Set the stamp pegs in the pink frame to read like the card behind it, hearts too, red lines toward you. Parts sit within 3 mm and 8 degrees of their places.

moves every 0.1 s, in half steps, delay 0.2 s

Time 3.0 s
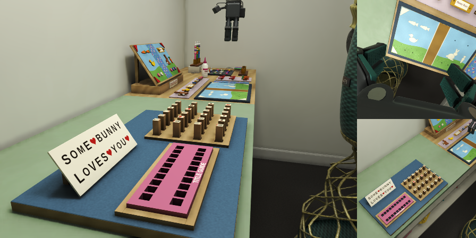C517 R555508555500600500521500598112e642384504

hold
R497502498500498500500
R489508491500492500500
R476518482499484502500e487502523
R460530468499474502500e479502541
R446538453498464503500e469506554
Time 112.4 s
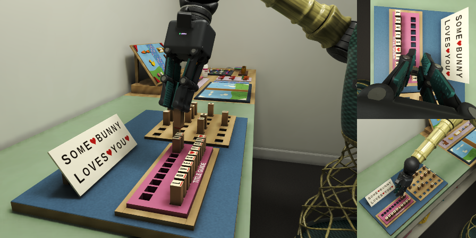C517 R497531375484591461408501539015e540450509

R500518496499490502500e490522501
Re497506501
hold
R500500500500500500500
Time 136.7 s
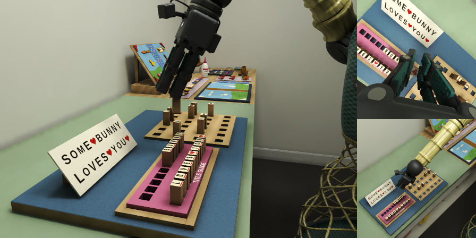C517 R494527384461591488470500595015e558425492

R491512426496418500500e427604523
R494518430496422500500e433610508
R494524437497428501500e443610495
R496528450498442499500e457596487
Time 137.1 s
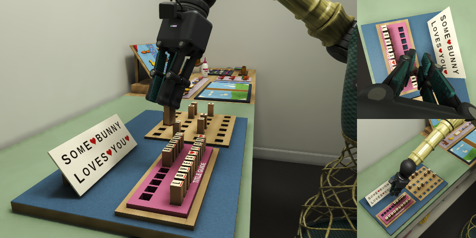C517 R493528367476591466419501559015e543447496

R499532469498466499500
R501526487497486501500
R501514498
hold
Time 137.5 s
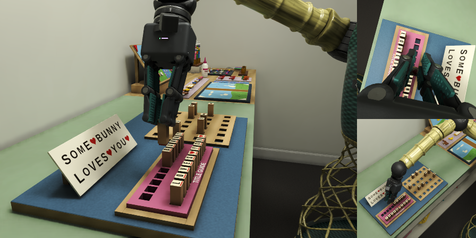C517 R492534358490591459404502527015e537461493

hold
hold
hold
R501516498
R501534498
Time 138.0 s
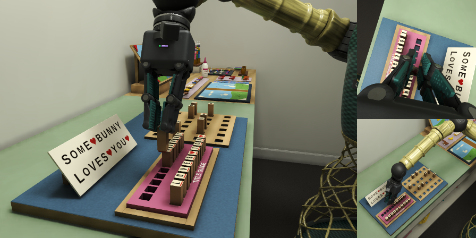C517 R492535358490590458404501527015e537461494

R501544498
R500540500e491524500
R502532501e492522502
R502526501e497510498
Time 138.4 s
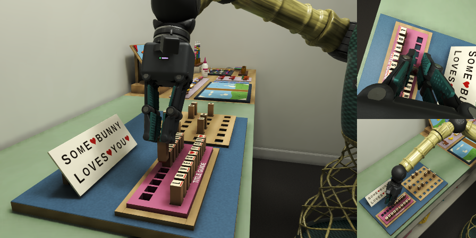C517 R492542358490590458404501527015e536465493

R502526501e498508496
R501530498e496514495
R500530500
R500520500
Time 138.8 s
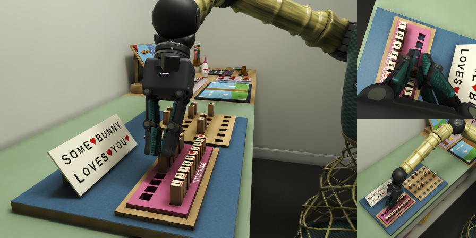C517 R492548358489590458404501527015e535467493

R500512500501500498500
R500504500
R500502500
hold
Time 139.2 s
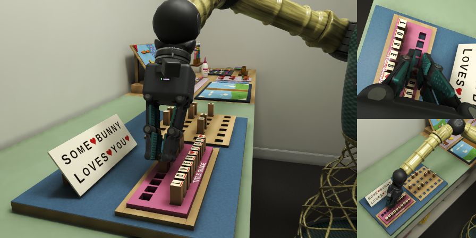C517 R492549358490590458404502527015e535467493

hold
R500502500500500500511
hold
hold
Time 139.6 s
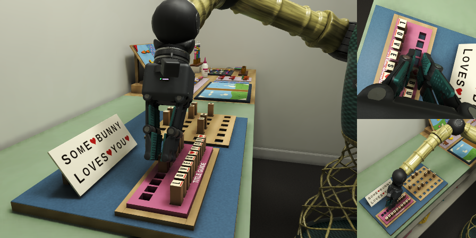C517 R492549358490590458404502527018e535467493

hold
R501486503
R502464508
R506444533
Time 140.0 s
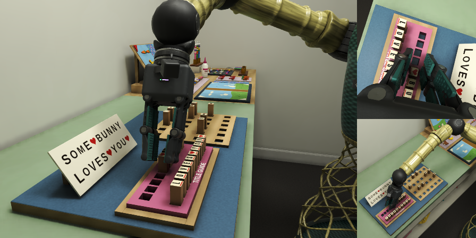C517 R492548358490590458404502527026e535467493

R514438572e508456576
R519446605e509458606
R521464620e513462620
R526482625e515472623
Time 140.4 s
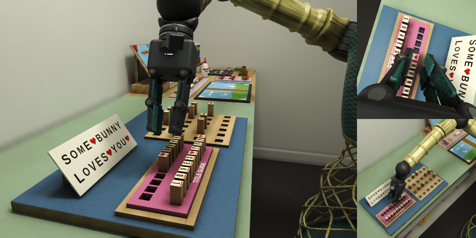C517 R494536372489590458404501527026e537458508

R526494628503500499500e518482623
R525500629e522488623
R524504628e528494621
R525508627e532500622
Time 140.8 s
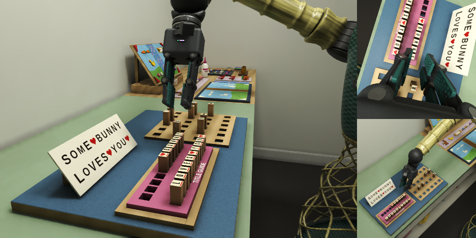C517 R500534399489590458404501527026e541452535

R525514629e535510621
R524516628e540512619
R525520627503500499500e545516615
R526522620e548522610
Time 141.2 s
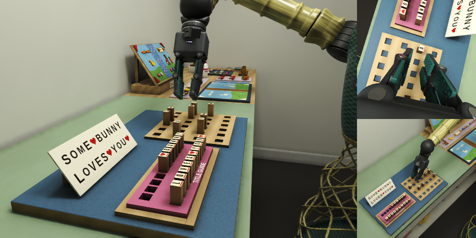C517 R505536427489590458404501527026e549453561

R522526611e547526600
R517526588e538526579
R511524557
R506516531502500501500
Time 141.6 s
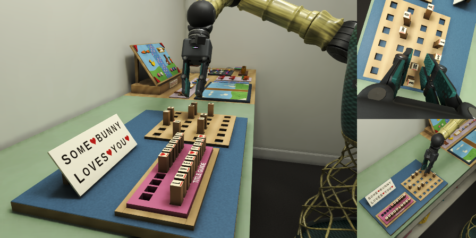C517 R510541450489590458404501527026e559459582

R503506511
hold
hold
hold
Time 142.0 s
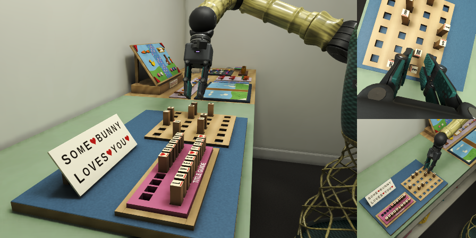C517 R511543454488590459404500527026e561460586

hold
R499512497
R499524497
R498526499
R500518500
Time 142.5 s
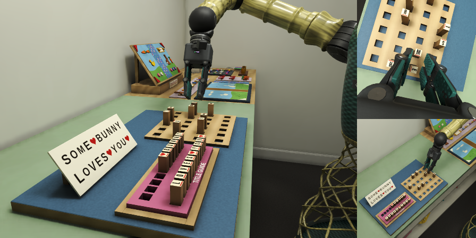C517 R511545454488590459404500527026e560460585

R501508498
R501502498
hold
R500500500
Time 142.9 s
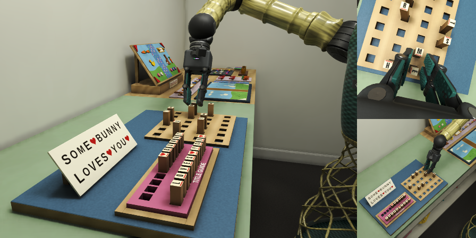C517 R511548454488590459404500527026e560461584

R500500500500500500482
hold
hold
hold
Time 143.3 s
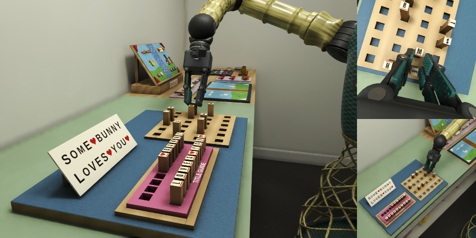C517 R511548454488590459404500527015e560461585

R501494498
R499472497e504496505
R499446493e508486502
R495418472e503470483
R491402447e493456459
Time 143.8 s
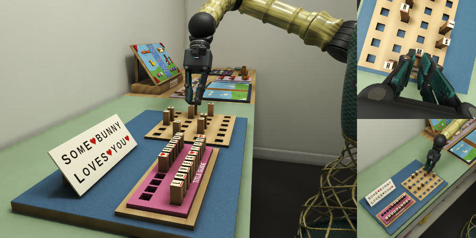C517 R510544454488590459404500527015e561460585

R486412416e478452430
R481434392e464458406
R477458379e456468390
R474472375498500499500e456476383
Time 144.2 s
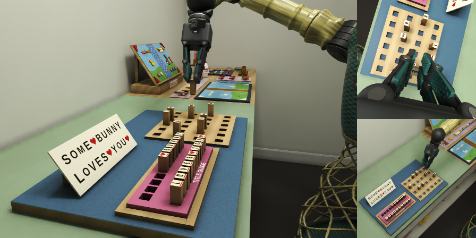C517 R508526440489591459404500527015e556450571

R476486372498500499500e458486380
R475498371e461494379
R475506371e464502376
R475512371e467510376
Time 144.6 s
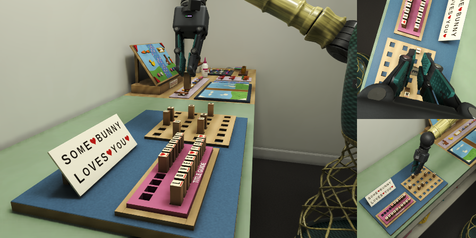C517 R502520413490591459404502527015e547447545

R475518371e472518376
R475522371e476524376
R475528373e481530375
R476532376e486536375
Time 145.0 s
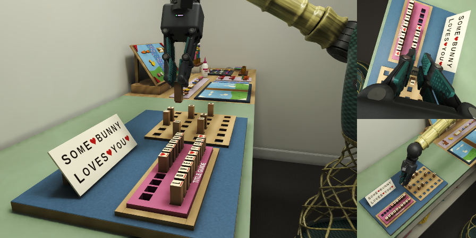C517 R497523385490591459404502527015e540450517

R477536386
R480538401497500501500
R486538435
R492532470
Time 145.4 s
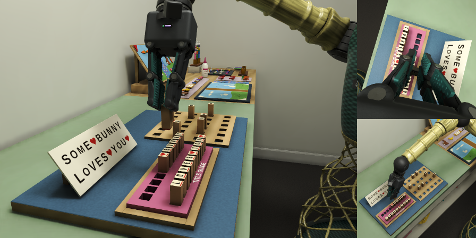C517 R492530359491591459404502527015e538458492

R497520494
hold
hold
hold
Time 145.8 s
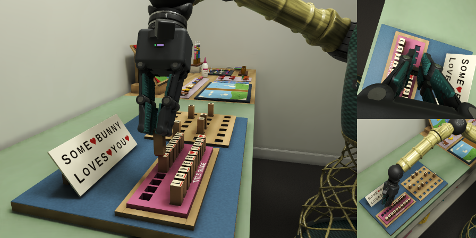C517 R490535353490590458404502527015e538461487

hold
R500518500501500503500e497508498
R501536498502500504500e496514495
R501544498
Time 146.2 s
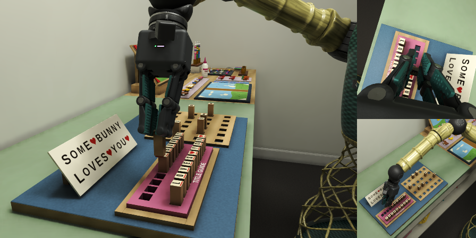C517 R490536353490590459404501527015e538462487

R501542498
R502534501
R500526500
R500524500
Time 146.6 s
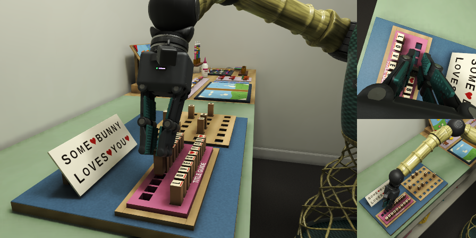C517 R491546352489591459404500527015e537465486

R500530500
R500530500
R500522500
R500512500e496510502
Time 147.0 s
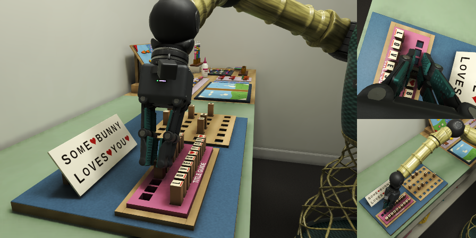C517 R491549353488591459404500527015e536466486

R500506500e496510502
R500504500e500502500
Re501500498
hold
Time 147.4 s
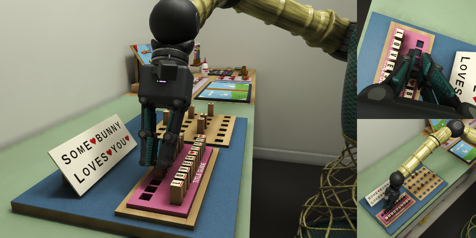C517 R491549353489591459404500527015e536467486

hold
R500500500
hold
hold
hold
R500500500500500500511
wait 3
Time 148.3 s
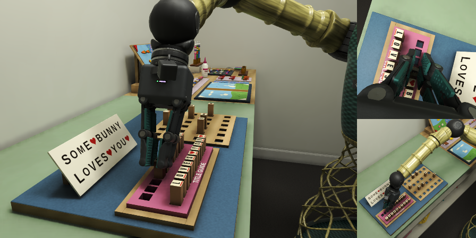C517 R490549353489591459404500527024e536467486

R500492500
R501470503500498500500
R506448517500490500500
R513432546500476500500e495484562
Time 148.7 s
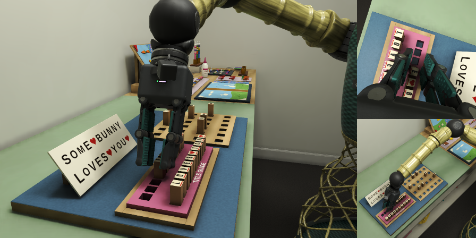C517 R490548353489591459404500527026e536465486

R517434576500464500500e487496592
R521452597500454500500e484510608
R523472605501448498500e485524611
R526486609501446498500e488532606
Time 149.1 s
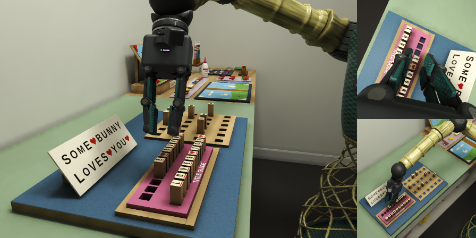C517 R493534365496590458400499507026e535463504

R525494611501446498500e491538601
R526502612501446498500e494540596
R526508612501446498500e498538589
R525512613502444497500e502538582
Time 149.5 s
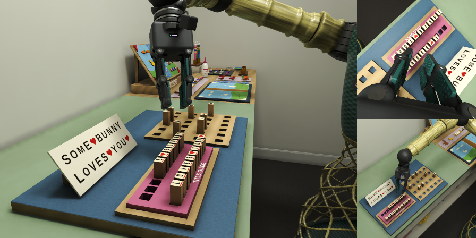C517 R499531388513591459405499468026e533470526

R525516613502444497500e505538576
R524518612501446498500e508532571
R524522612501446498500e511532570
R524524612501446498500e512530564
